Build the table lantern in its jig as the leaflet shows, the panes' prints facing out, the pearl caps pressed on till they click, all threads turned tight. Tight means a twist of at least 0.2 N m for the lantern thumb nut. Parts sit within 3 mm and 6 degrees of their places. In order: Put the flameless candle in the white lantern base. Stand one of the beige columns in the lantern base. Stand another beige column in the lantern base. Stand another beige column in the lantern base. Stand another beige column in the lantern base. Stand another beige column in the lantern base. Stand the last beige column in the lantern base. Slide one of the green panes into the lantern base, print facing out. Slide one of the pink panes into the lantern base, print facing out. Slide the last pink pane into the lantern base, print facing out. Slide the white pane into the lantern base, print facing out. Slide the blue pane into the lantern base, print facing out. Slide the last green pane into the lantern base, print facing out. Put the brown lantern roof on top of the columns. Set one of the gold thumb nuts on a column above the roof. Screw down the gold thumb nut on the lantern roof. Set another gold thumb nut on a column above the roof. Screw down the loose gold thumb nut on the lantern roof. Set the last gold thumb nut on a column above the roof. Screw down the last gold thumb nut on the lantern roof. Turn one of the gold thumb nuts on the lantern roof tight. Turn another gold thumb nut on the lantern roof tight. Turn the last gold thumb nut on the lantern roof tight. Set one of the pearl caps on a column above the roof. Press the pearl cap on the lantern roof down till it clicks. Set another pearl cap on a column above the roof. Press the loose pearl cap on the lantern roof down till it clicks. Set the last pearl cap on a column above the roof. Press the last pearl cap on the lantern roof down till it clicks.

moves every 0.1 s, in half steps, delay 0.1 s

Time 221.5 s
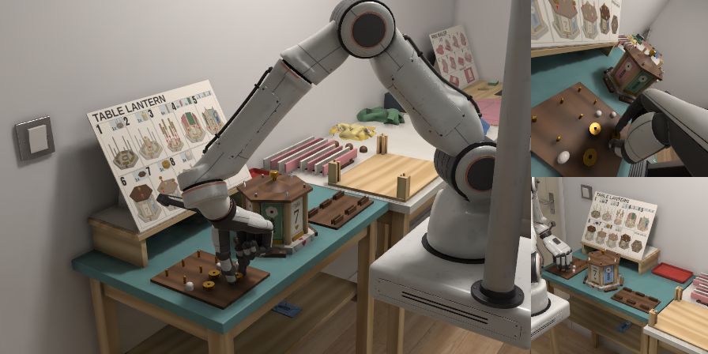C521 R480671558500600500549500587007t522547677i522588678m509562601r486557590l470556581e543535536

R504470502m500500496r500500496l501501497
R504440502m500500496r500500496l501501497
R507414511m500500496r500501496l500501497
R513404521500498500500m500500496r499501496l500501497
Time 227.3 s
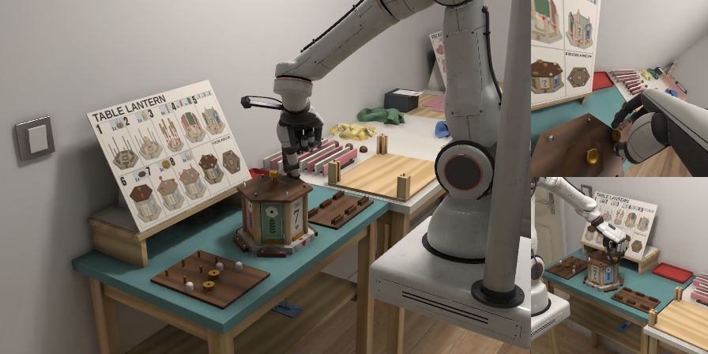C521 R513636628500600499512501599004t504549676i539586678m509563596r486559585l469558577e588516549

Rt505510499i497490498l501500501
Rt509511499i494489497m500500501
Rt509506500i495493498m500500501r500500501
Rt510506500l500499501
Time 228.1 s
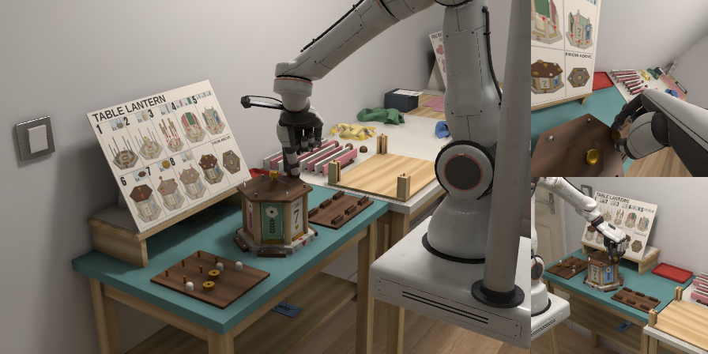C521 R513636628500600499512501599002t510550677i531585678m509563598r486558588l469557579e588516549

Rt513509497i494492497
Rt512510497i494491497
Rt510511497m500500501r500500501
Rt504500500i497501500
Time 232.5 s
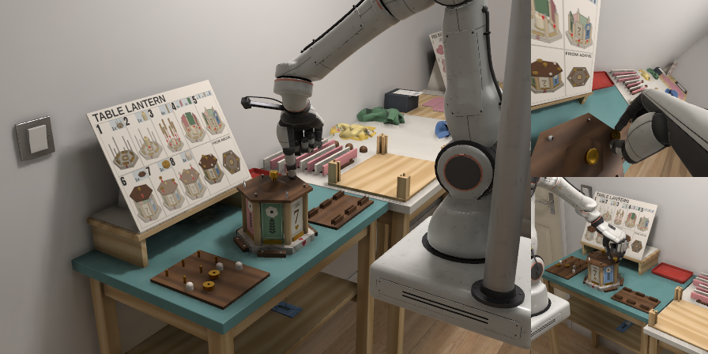C521 R514636628500600499512500599008t520546677i522588678m509563599r486558589l470557580e588516549

Rt501496499i500504499
Rt495498499i505502499
Rt488502500i512499500
Rt484507500i515494500
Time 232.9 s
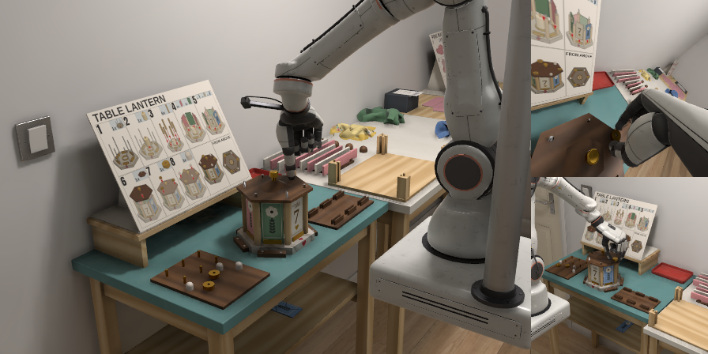C521 R513636628500600499512501599013t515543676i528591677m509563599r486558589l470557580e588516549

Rt487509500i513492500
Rt495509499i504492499
Rt504510499i497490499
Rt509511499i494489498
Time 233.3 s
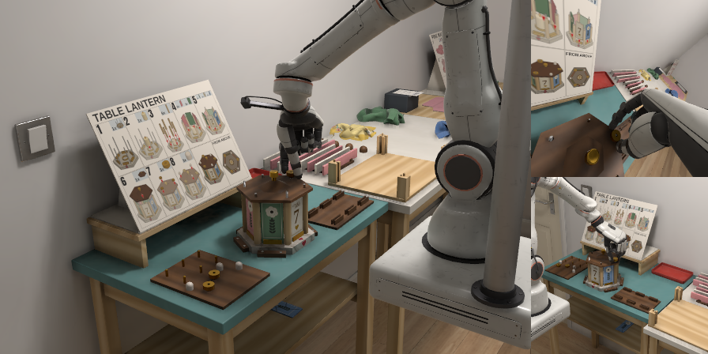C521 R513636628500600499512501599000t504554676i538582677m509563599r486558589l470557580e588516549

Rt510507500i495492498
Rt510507500
Rt510506499i495493497
Rt511506498i494493497
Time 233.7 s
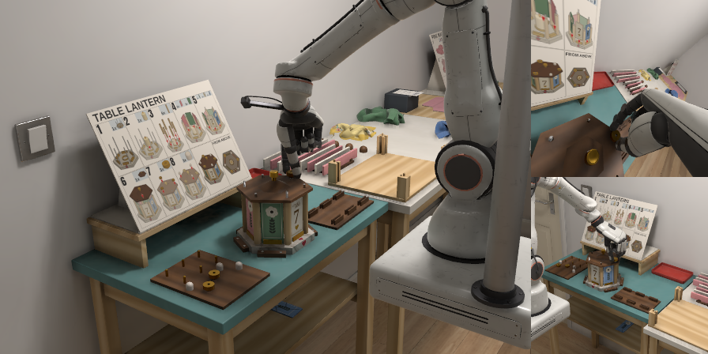C521 R513636628500600499512501599000t506553677i536582678m509563599r486558589l470557580e588516549

Rt513506498i494493497
Rt514507497i494493496
Rt514509497i494491496
Rt512510497i494490497
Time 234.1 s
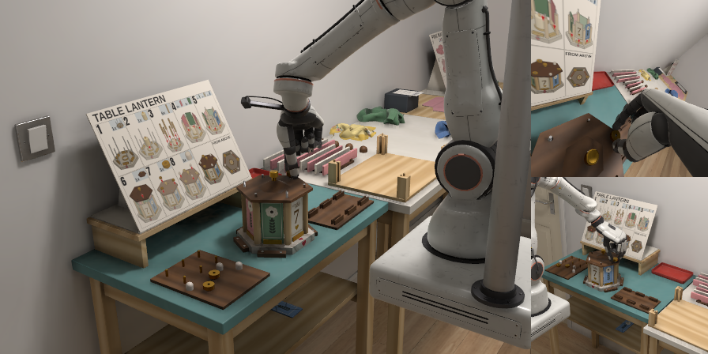C521 R513636628500600499512501599005t514548677i529587678m509563599r486558589l470557580e588516549

Ri496490497
Rt503500500i496500500
Rt501497499i498503499
Rt501495499i500505499
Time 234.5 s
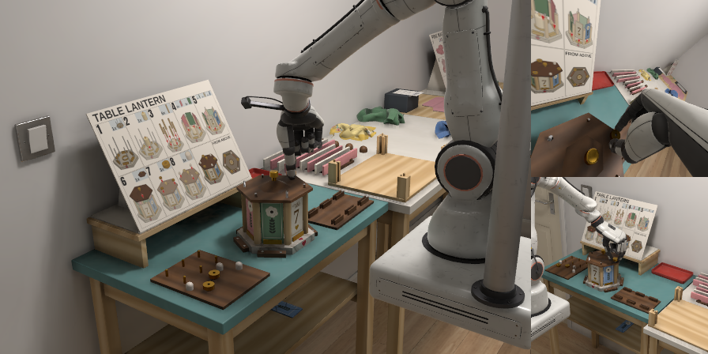C521 R513636628500600500512500599009t520546677i522589678m509563599r486558589l470557580e588516549

Rt498497500i504503500
Rt490500500i509500500
Rt485505500i514495500
Rt485509500i514492500
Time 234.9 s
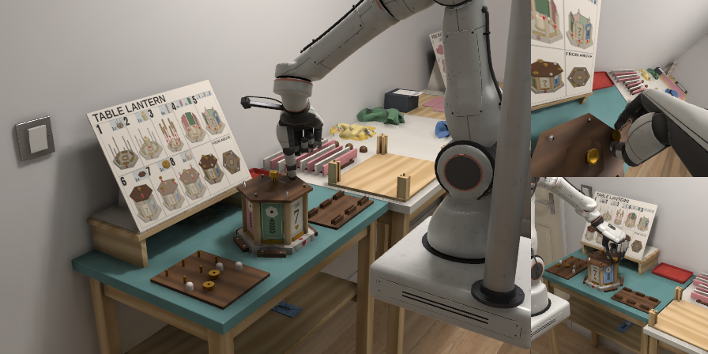C521 R513636628500600499512501599011t511544676i532590677m509563599r486558589l470557580e588516549

Rt492509500i508492500
Rt501510499i500491499
Rt508511499i495489498
Rt509510498i494490497
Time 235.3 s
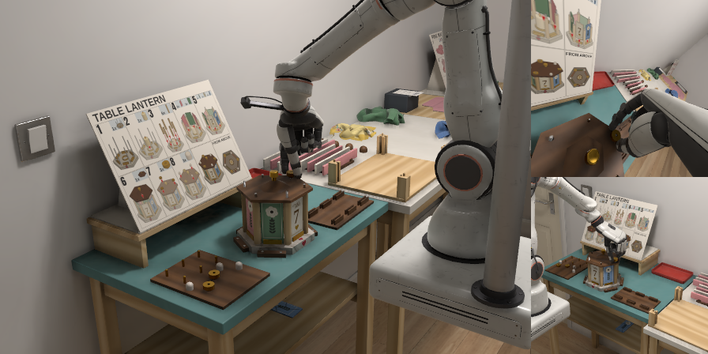C521 R513636628500600499512501599000t505555676i538580677m509563599r486558589l470557580e588516549

Rt509506500i495493498
Rt510505499i496494497
Rt511505499i495494497
Rt511506498i494494497
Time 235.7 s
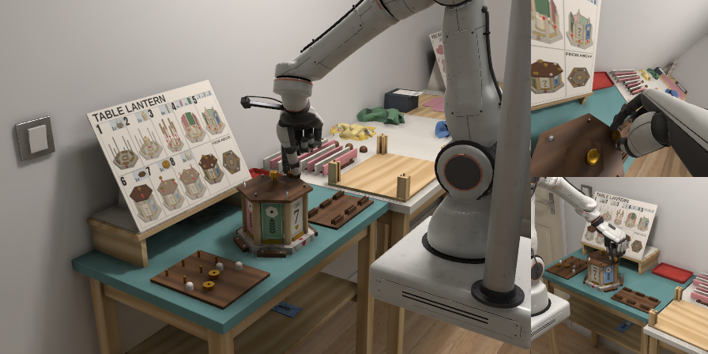C521 R513636628500600499512501599000t508552677i535582678m509563599r486558589l470557580e588516549

Rt512507498i493493497
Rt512508497i493492497
Rt512509497i494491497
Rt511511497
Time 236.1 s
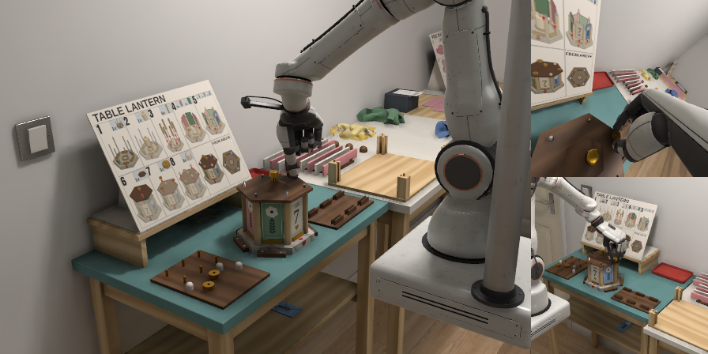C521 R513636628500600499512500599005t514548677i527586678m509563599r486558589l470557580e588516549

Rt509512497i498490497
Rt504499499i498502499
Rt503496499i499505499
Rt500497499i501504499
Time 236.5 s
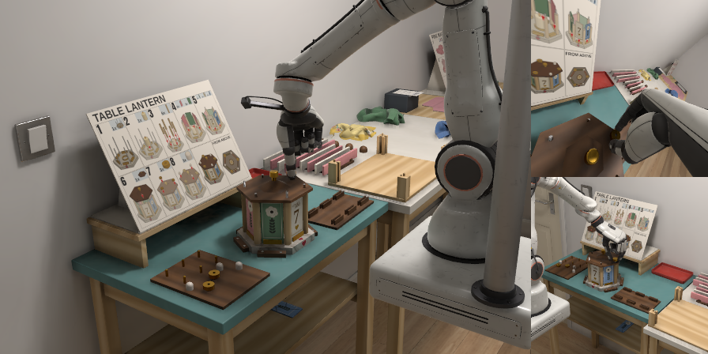C521 R513636628500600499512500599010t521545676i522590677m509563599r486558589l470557580e588516549

Rt494499500i507502500
Rt486503500i512497500
Rt484507500i515493500
Rt488509500i510492500
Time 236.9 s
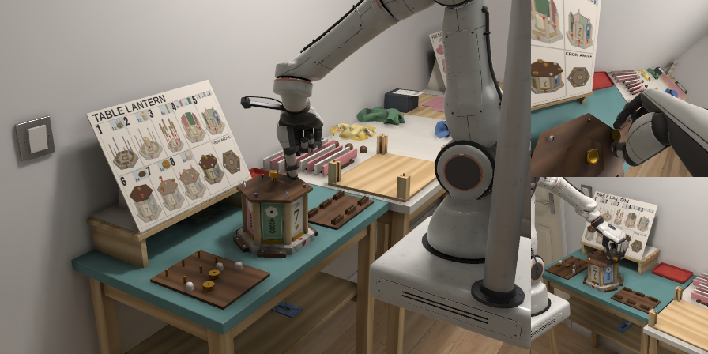C521 R513636628500600499512501599008t508546676i535588677m509563599r486558589l470557580e588516549

Rt497509500i503492500
Rt505511499i497490498
Rt509511498i494489497
Rt510507500i495492498
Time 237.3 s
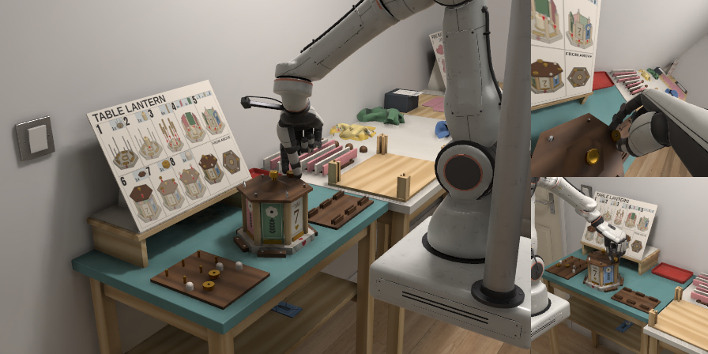C521 R513636628500600499512501599000t505554676i538581677m509563599r486558589l470557580e588516549

hold
Rt511506499i496493497
Rt512506498i495493497
Rt513506497i493493496
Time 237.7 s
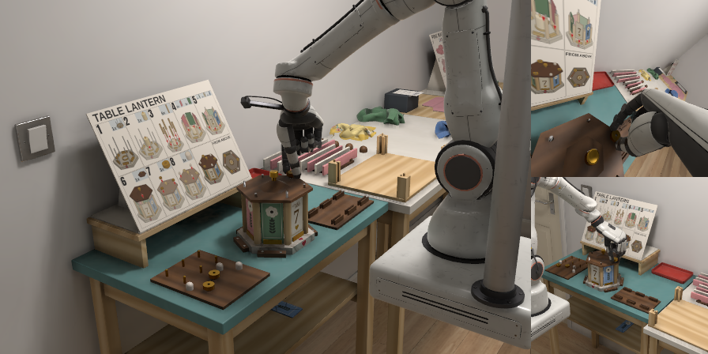C521 R513636628500600499512501599000t507552677i534583678m509563599r486558589l470557580e588516549

Rt514507497i493493496
Rt514509497i493491496
Rt512510497i495490497
Ri496490497
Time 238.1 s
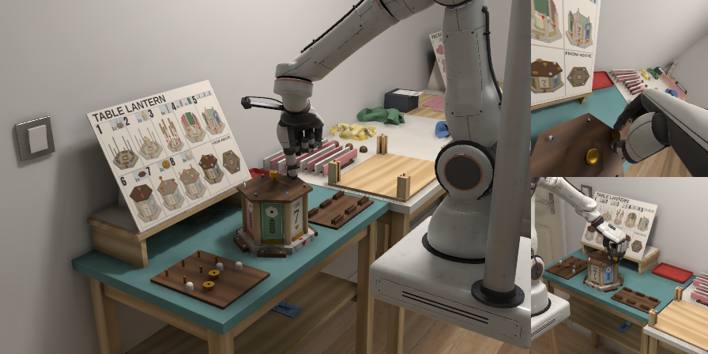C521 R514636628500600499512501599006t518547677i525587678m509563599r486558589l470557580e588516549

Rt503499500i497501500
Rt501496500i499504500
Rt500496500i500505500
Rt496498500i504503500
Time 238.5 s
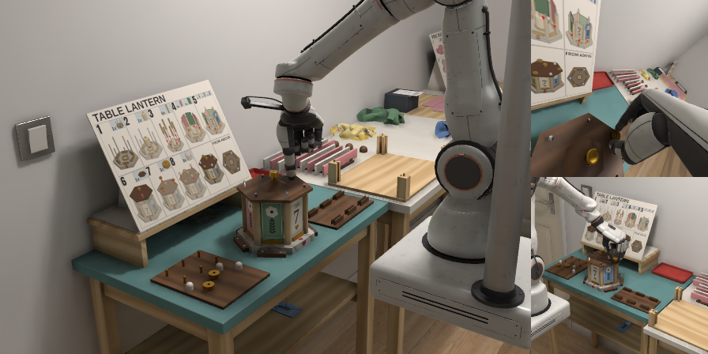C521 R513636628500600499512500599011t521545677i522590678m509563599r486558589l470557580e588516549

Rt489501500i510499500
Rt485506500i515494500
Rt486508500i514492500
Rt493509499i506492499
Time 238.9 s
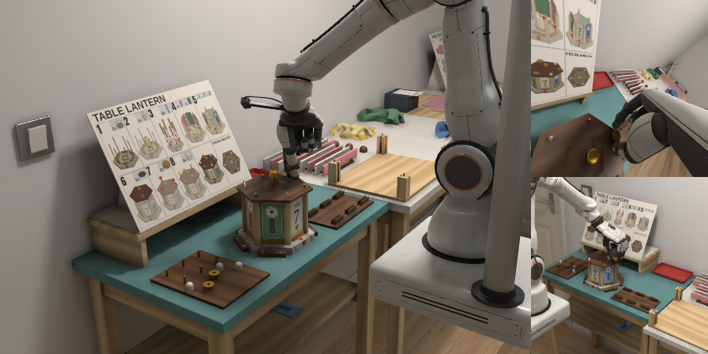C521 R513636628500600499512501599006t505548677i538587678m509563599r486558589l470557580e588516549

Rt502510499i498491498
Rt508511498i494489497
Rt510507499i495492498
hold
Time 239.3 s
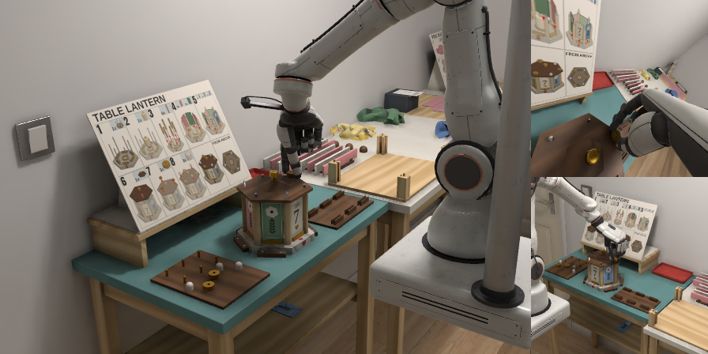C521 R513636628500600499512501599000t506555676i536581677m509563599r486558589l470557580e588516549

Rt510505500i496494498
Rt510505499i495494497
Rt512506498i494494497
Rt512506498i493493497
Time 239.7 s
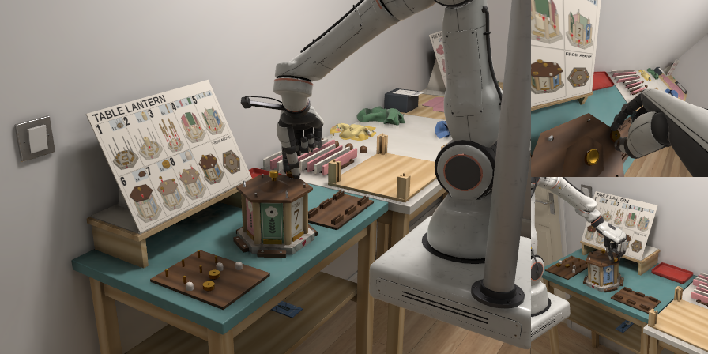C521 R513636628500600499512501599001t509551677i533584678m509563599r486558589l470557580e588516549

Rt513508497i494492497
Rt512509497i494491497
Rt511511497i495491497
Rt506500500i496501500
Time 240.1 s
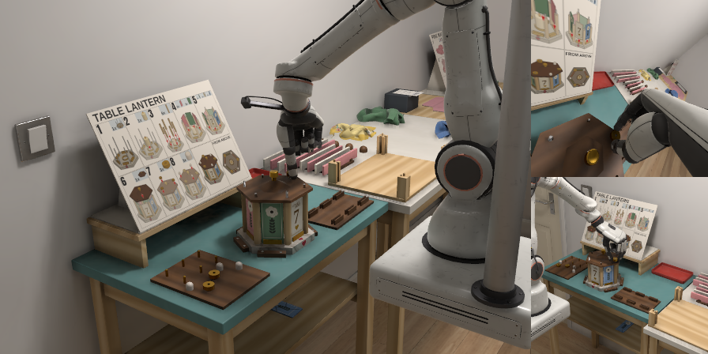C521 R513636628500600499512501599007t518547677i523587678m509563599r486558589l470557580e588516549

Rt504498500i499503500
Rt502496499i500505499
Rt499497499i502503499
Rt492500500i508501500
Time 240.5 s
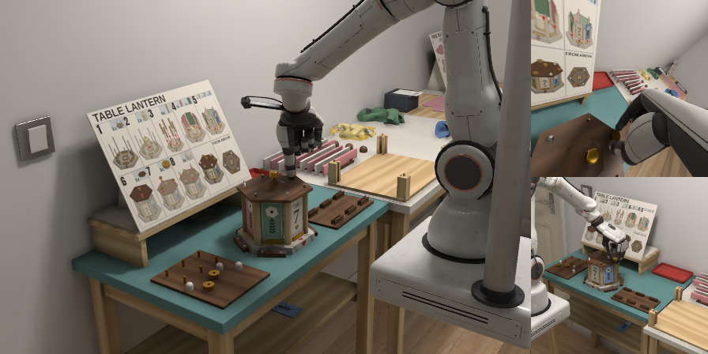C521 R513636628500600499512501599013t521543676i523591677m509563599r486558589l470557580e588516549

Rt485504500i513496500
Rt484508500i514492500
Rt490509500i509492500
Rt499510499i502492499
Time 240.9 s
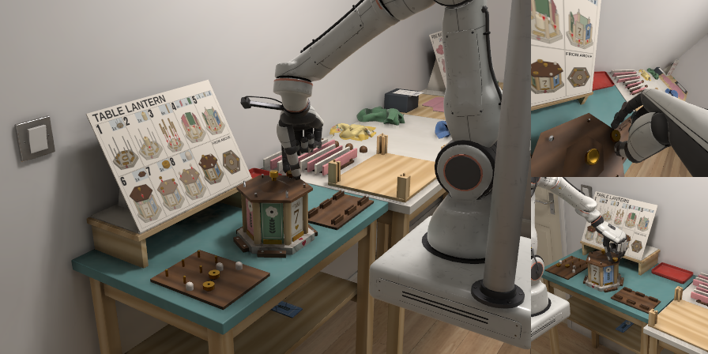C521 R513636628500600499512501599005t504548677i538586677m509563599r486558589l470557580e588516549

Rt507511499i496490498
Rt509511498i494489497
Rt510506500i495492498
Ri496493498
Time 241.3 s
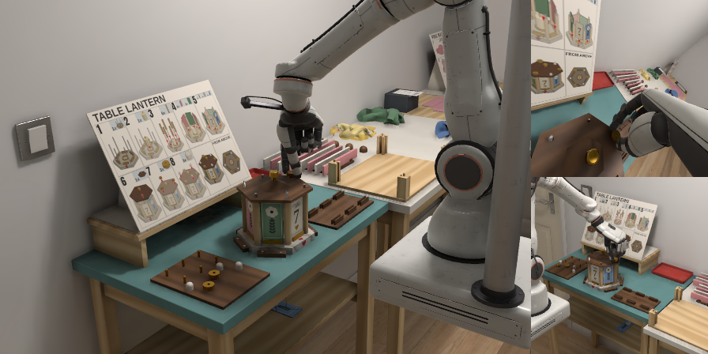C521 R513636628500600499512501599000t505554676i536582678m509563599r486558589l470557580e588516549

Rt511506499i495493497
Rt512506498i494493497
Rt513506497i493493496
Rt514507497i494492496
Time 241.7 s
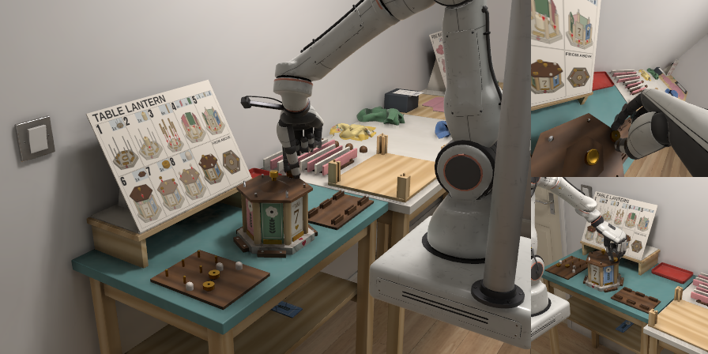C521 R513636629500600499512500599003t510550677i531586678m509563599r486558589l470557580e588516549

Rt513509497i494491496
Rt511511497i495490497
hold
Rt503499500i498501500
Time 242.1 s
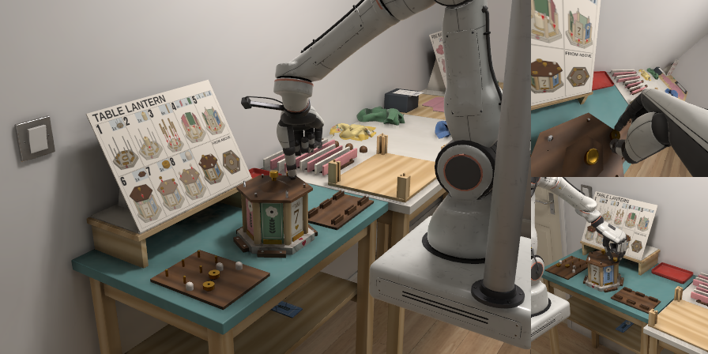C521 R514636628500600499512501599007t520547677i522588678m509563599r486558589l470557580e588516549

Rt501496500i499504500
Rt500495500i501504500
Rt495498500i506502500
Rt488502500i512499500
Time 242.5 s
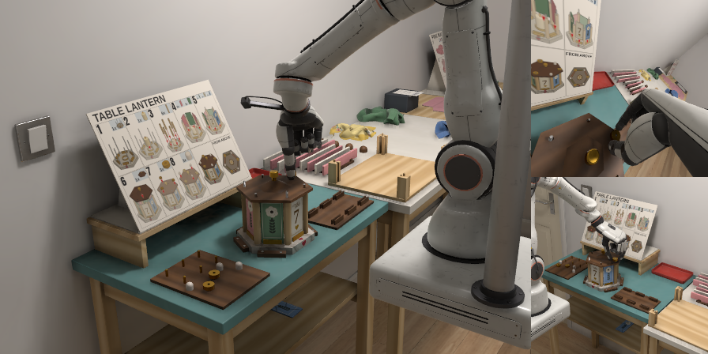C521 R513636628500600499512501599013t520543677i524591678m509563599r486558589l470557580e588516549

Rt484507500i515494500
Rt487508500i512492500
Rt495509499i504492499
Rt504510499i497490498
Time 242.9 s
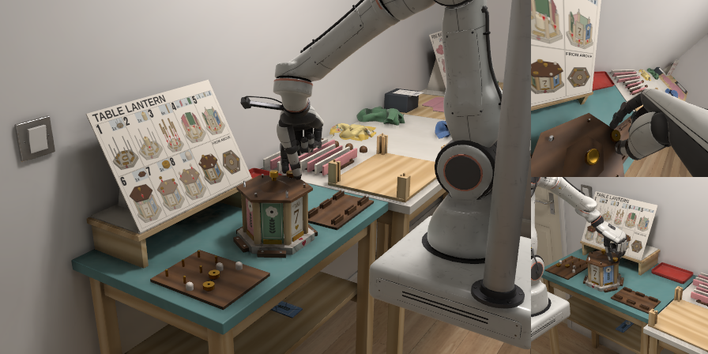C521 R513636628500600499512501599001t503551677i540583678m509563599r486558589l470557580e588516549

Rt509512498i494489497
Rt510507499i495492498
Ri496494498
Rt510505499i496494497
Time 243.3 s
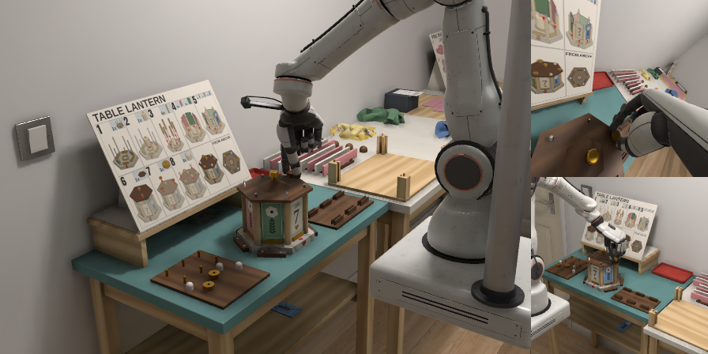C521 R513636628500600499512501599000t506554676i536581678m509563599r486558589l470557580e588516549

Rt511506499i495494497
Rt512506498i494494497
Rt512507497i493493497
Rt512508497i493492497
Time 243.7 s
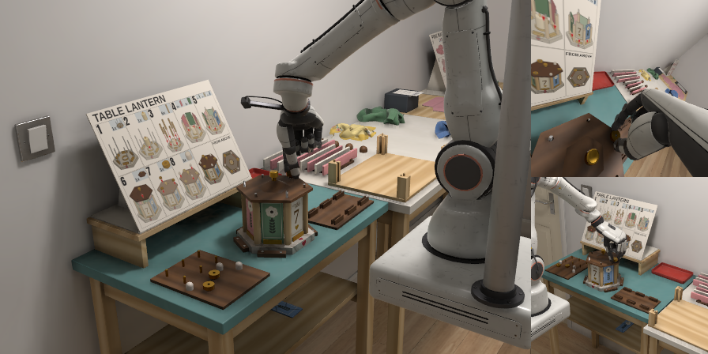C521 R513636628500600499512501599003t512550677i530585678m509563599r486558589l470557580e588516549

Rt512509497i494491497
Rt511511497i496490497
Rt505500500i497501500
Rt503498500i499504500
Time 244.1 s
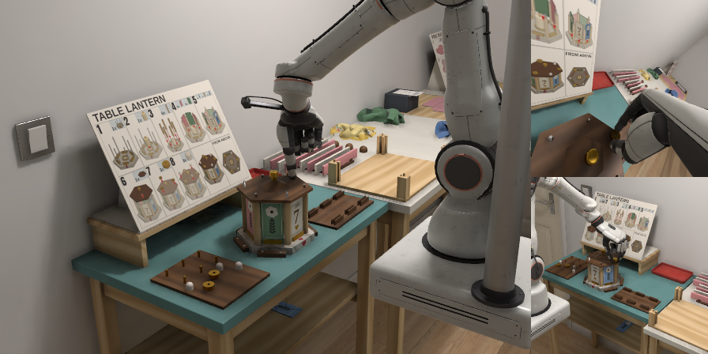C521 R513636628500600499512501599007t519546677i523587678m509563599r486558589l470557580e588516549

Rt502496499i500505499
Rt498498499i503503499
Rt491500500i509500500
Rt485505500i514495500
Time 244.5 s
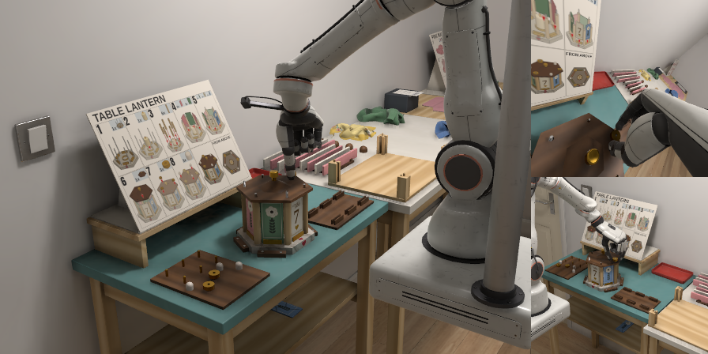C521 R513636628500600499512501599013t517543676i526592677m509563599r486558589l470557580e588516549

Rt485508500i514492500
Rt491509500i507492500
Rt500510499i500491499
Rt507511499i495489498
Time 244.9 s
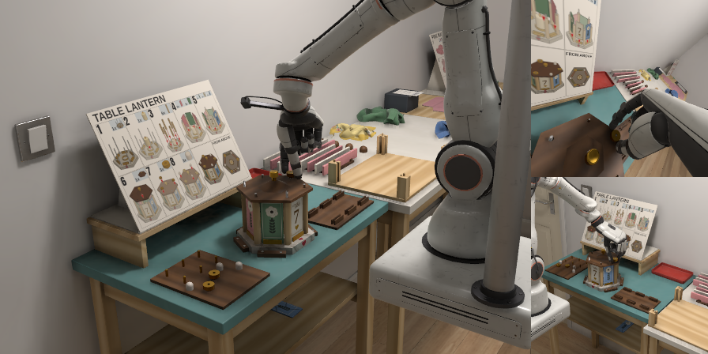C521 R513636628500600499512501599000t503553676i539582677m509563599r486558589l470557580e588516549

Rt509511499i494489497
Rt510506500i495493498
hold
Rt511506498i495493497
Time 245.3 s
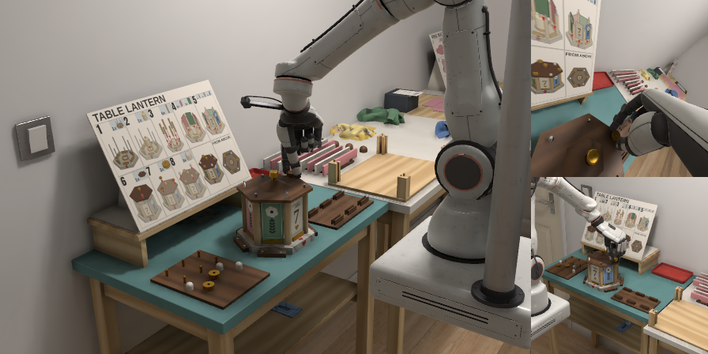C521 R513636628500600499512501599000t506554677i536582678m509563599r486558589l470557580e588516549

Rt512506498i494493497
Rt514506497i493493496
Rt514508497i493492496
Rt513509497i494491496
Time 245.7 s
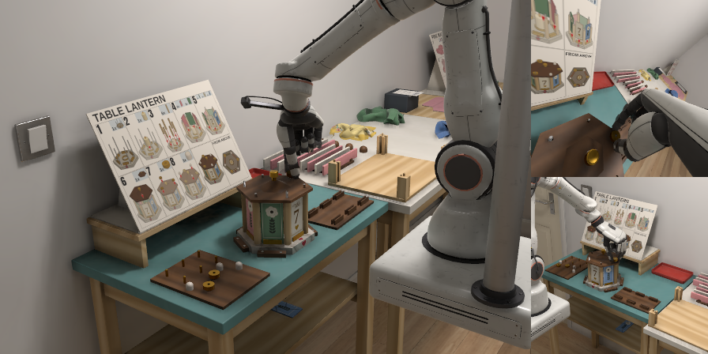C521 R513636628500600499512501599005t514548677i528587678m509563599r486558589l470557580e588516549

Rt511511497i496490497
hold
Rt502498500i498502500
Rt501495500i499504500
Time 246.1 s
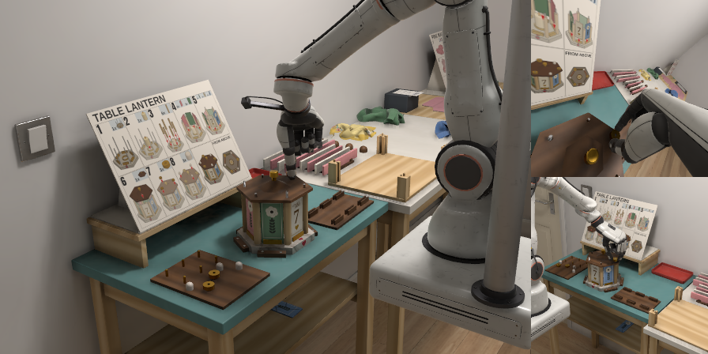C521 R514636628500600499512501599007t521548677i523588678m509563599r486558589l470557580e588516549

Rt499495500i501504500
Rt493498500i506502500
Rt487503500i513498500
Rt484508500i515493500
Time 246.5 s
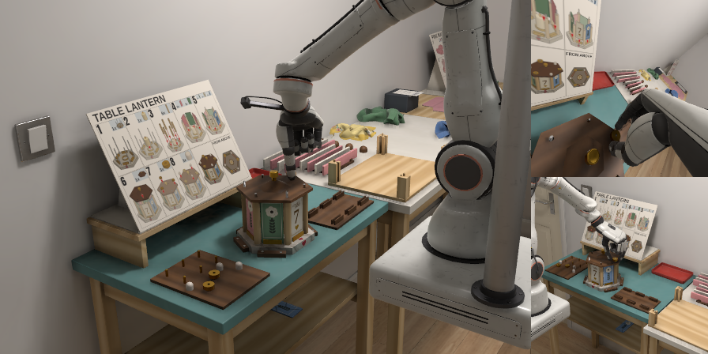C521 R513636628500600499512501599012t514543677i529591678m509563599r486558589l470557580e588516549

Rt489509499i511492499
Rt497510499i503491499
Rt505510499i496490498
Rt509511499i494489497
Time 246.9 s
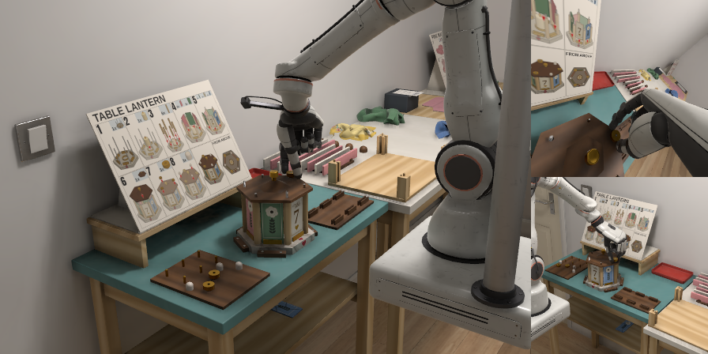C521 R513636628500600499512501599000t505555676i538581677m509563599r486558589l470557580e588516549

Rt509506500i495493498
Rt509505499i496494498
Rt510505499i495494498
Rt511505498i495494497
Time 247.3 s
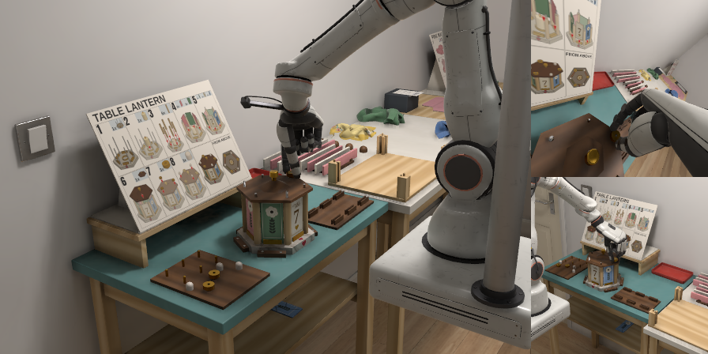C521 R513636628500600499512501599000t508553677i535582678m509563599r486558589l470557580e588516549

Rt512506498i494494497
Rt513507497i494493496
Rt513508497i494492497
Ri495491497
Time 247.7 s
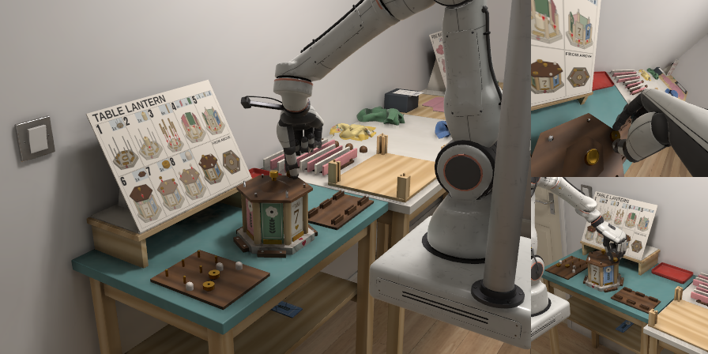C521 R513636628500600499512501599005t515548676i527586678m509563599r486558589l470557580e588516549

Rt510511497i496490497
Rt504500500i497501500
Rt503497500i499504500
R500500500t501496500i500505500
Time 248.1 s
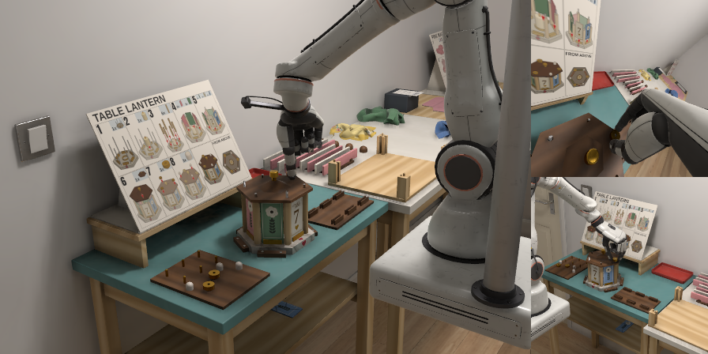C521 R513636628500600499512501599010t520545677i522589678m509563599r486558589l470557580e588516549

Rt497498500i504503500
Rt489501500i510499500
Rt484506500i515494500
Rt485509499i513492499
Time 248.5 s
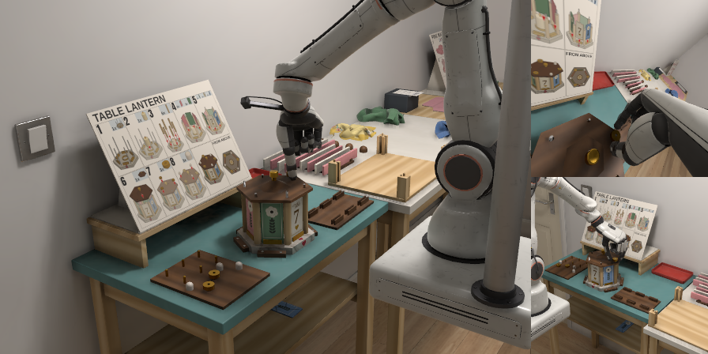C521 R513636628500600499512501599012t513544677i530591678m509563599r486558589l470557580e588516549

Rt493509499i506492499
Rt503510499i499491498
Rt509511499i495489498
Rt511507500i495492498
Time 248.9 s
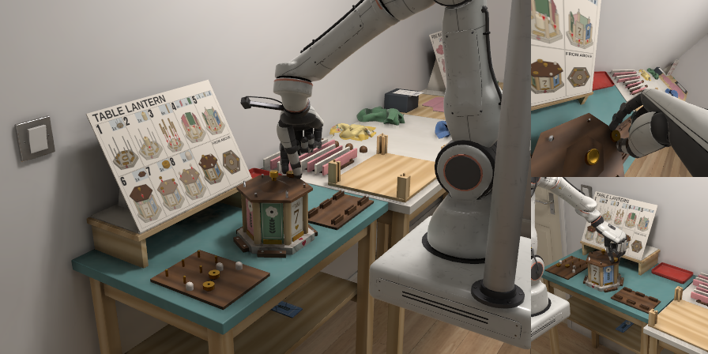C521 R513636628500600499512501599000t505554676i538581677m509563599r486558589l470557580e588516549

Ri495493498
Rt510506499
Rt511506498i495493497
Rt513506498i494494497
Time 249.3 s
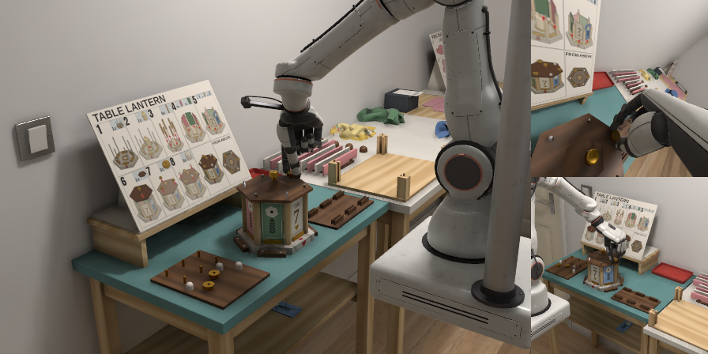C521 R513636628500600499512500599000t507553676i535583678m509563599r486558589l470557580e588516549

Rt514507498i493493497
Rt514508497i493492496
Rt512510497i494490497
Rt510511497i496490497
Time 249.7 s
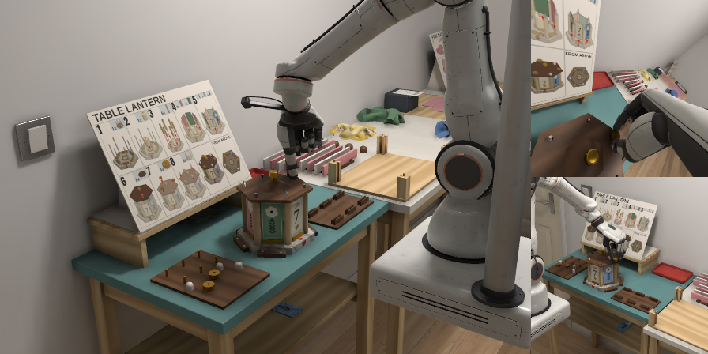C521 R513636628500600499512501599006t516548677i527587678m509563599r486558589l470557580e588516549

Rt504500500i497500500
Rt502497499i498503499
Rt501495499i499505499
Rt499497500i502503500
